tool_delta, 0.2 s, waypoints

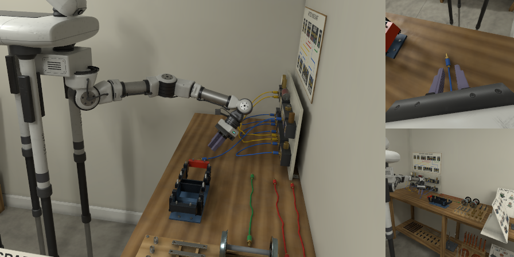R 114 658 1441, -59 77 -22, -36 -1 93, 25. Base. Camera 717, 1 37 93, 100 -4 0

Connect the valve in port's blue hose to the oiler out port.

R504495535499500500500 B500500500
